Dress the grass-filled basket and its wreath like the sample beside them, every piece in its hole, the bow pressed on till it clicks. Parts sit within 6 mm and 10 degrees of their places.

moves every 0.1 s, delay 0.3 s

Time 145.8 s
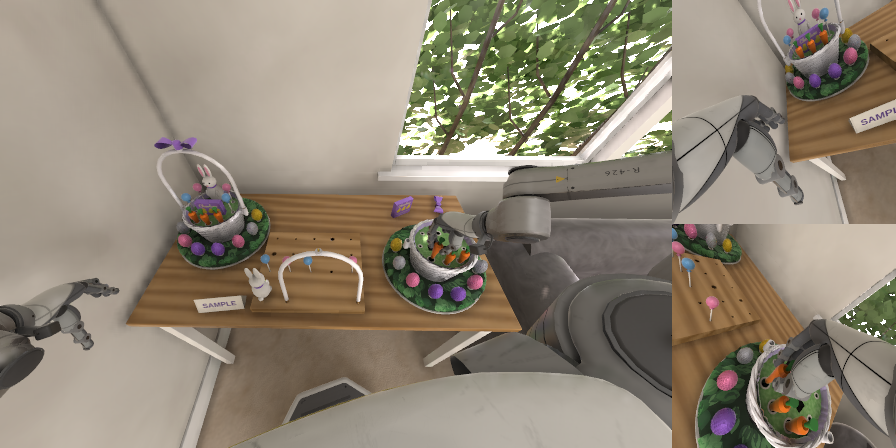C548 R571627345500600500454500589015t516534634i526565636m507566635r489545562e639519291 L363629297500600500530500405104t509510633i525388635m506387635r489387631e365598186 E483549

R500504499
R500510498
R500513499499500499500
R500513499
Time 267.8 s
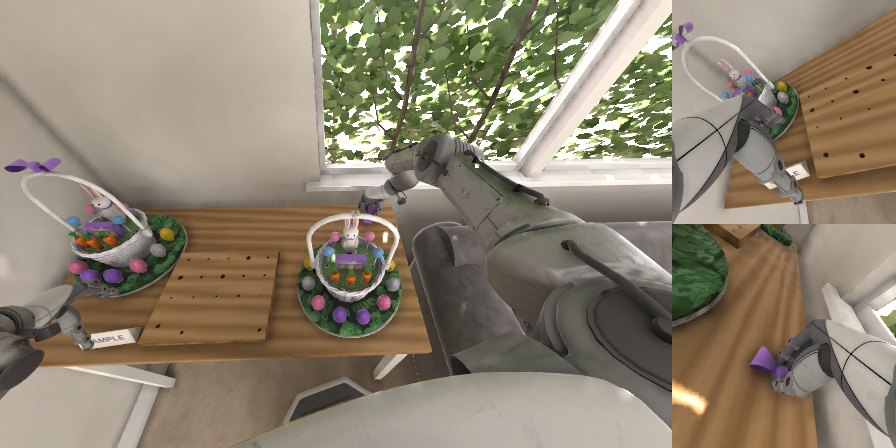C549 R534671418500600500403500525016t516535635i526566636m507567636r489544571e557564351 L363630296500600500530500405104t509510633i525388635m506387635r489387631e366598185 E483549

Rt502520493i498489497m500489496r500500497
Rt501519493r500500497
Rt501519493r500500497
R501492498t501519493r500500497
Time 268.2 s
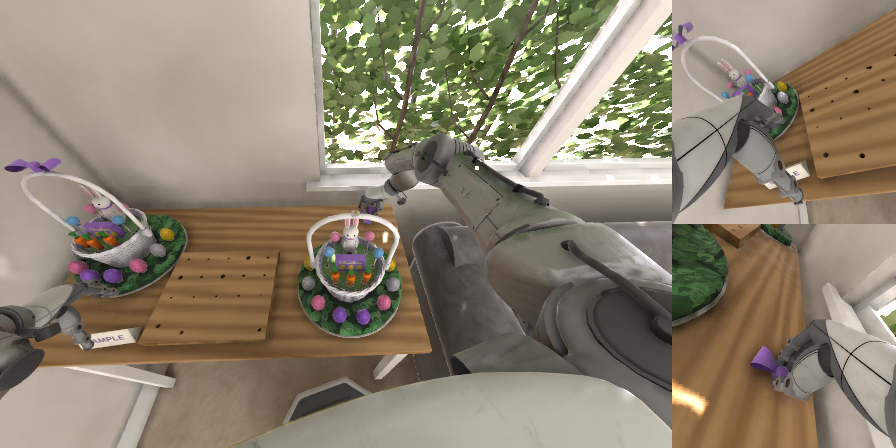C549 R534671418500600500403500525012t516536634i525564635m506564635r489544568e557564351 L363630296500600500530500405104t509510633i525388635m506387635r489387631e366598185 E483549

R500481497t501518493r500501497
R497467492501503500500t501518494r500501497
R492457482501507501500t501518494r500501497
R490450473502511501500t501518494i499491496r500501498
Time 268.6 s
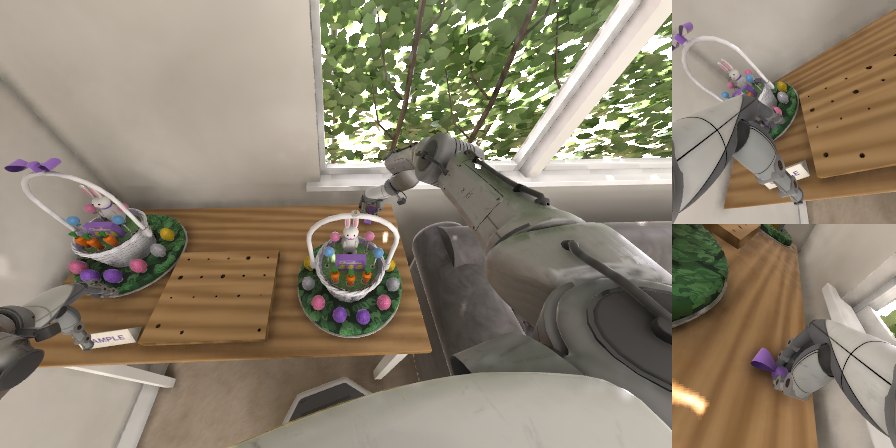C549 R534670417500600500403500525010t516537633i525563636m507563635r489544565e557563352 L363630296500600500530500405104t509510633i525388635m506387635r489387631e366598185 E483549

R488447466503514501500t500518494
R489445463504516501500t500518494r500502499
R490443462505518502500t500517494
R493443463506520503500t500517494
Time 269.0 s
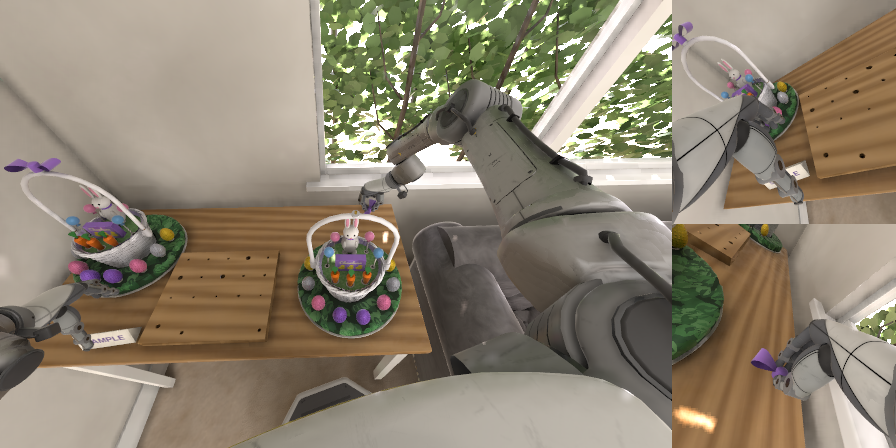C549 R531655411499600502406499533009t516537633i525562635m507563635r489545561e563537353 L363630296500600500530500405104t509510633i525388635m506387635r489387631e366598185 E483549

R494444464506521503500t500517494
R496444465505521503500t500517494
R496443464504521504500t500517494
R496443464502522504500t500517494
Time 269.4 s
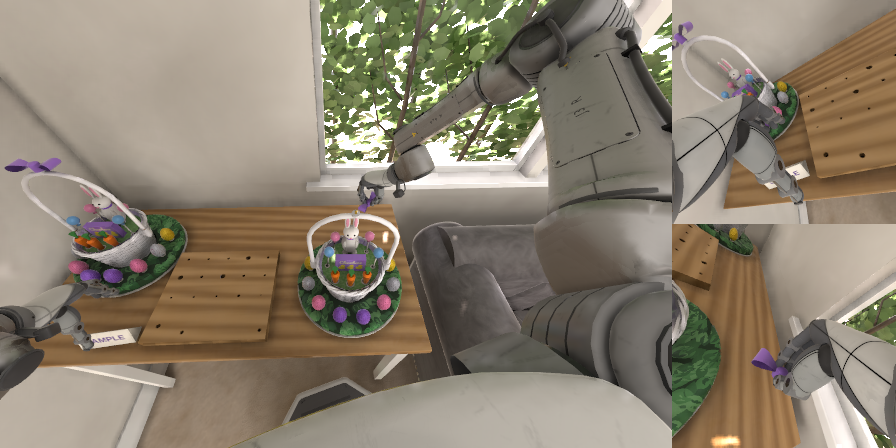C549 R527632397499599511417493556009t516538633i526562635m507562635r489547560e581512344 L363630296500600500530500405104t509510633i525388635m506387635r489387631e366598186 E483549

R494444463500522504500t500517494
R492447461498522504500t500517494e508479482
R490450459497522504500t500517494e501474486
R488453456496521503500t500517494
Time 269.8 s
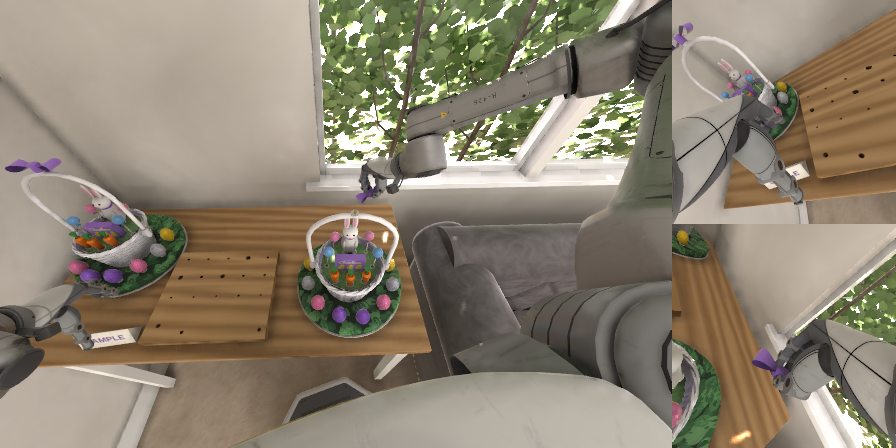C549 R525608383498598518439485578009t516538633i526562635m507562635r489547560e604507330 L363630297500600500530500405104t509510633i525388635m506387635r489387631e365598186 E483549

R487456454495520502500t500517494
R484459451494519502500t500517494
R481464449495517501500t500517494e466467501
R480470450497514500500t499517494e459465503
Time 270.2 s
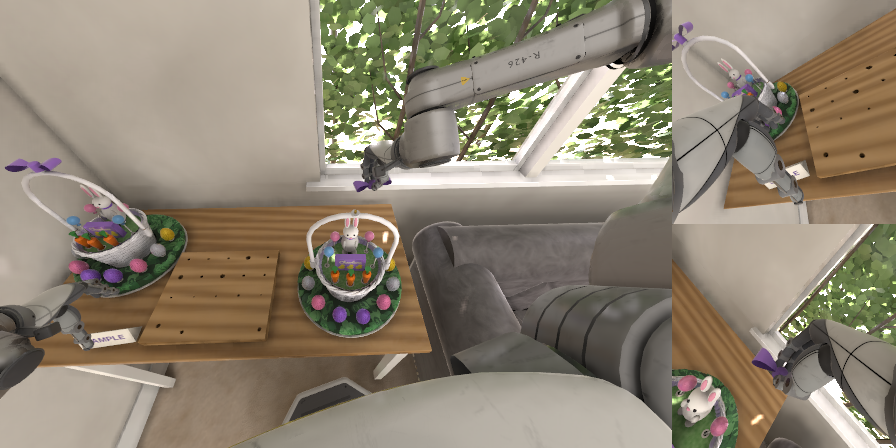C549 R522587367498599516466484593009t516538633i526562635m507562635r489547560e607498323 L363630297500600500530500405104t509510633i525388635m506387635r489387631e366598186 E483549

R481476454498512500500t499517494e457469503
R483484462498508500500t499517494e461475503
R487492471499505500500t499517494
R492497481t499517494
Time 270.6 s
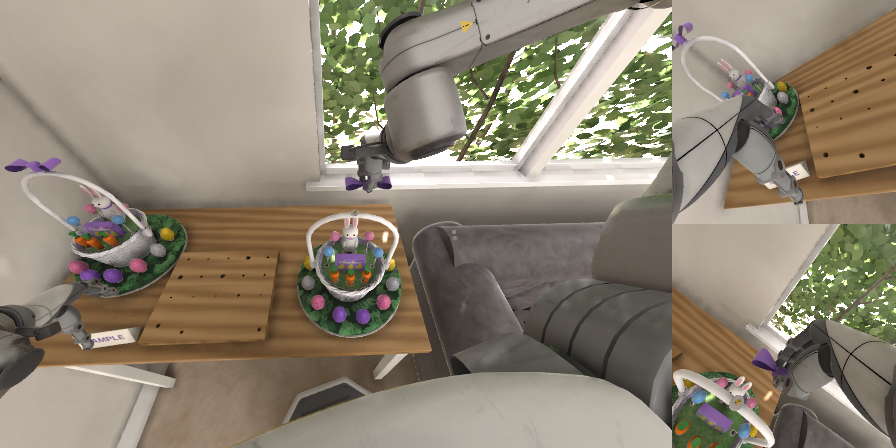C549 R515572346499599511490489599009t516538633i526562635m507562635r489547560e596486323 L363630297500600500530500405104t509510633i525388635m506387635r489387631e366598186 E483549

Rt499517494
R500500498499500500500t499517494
Rt499517494
Rt499517494
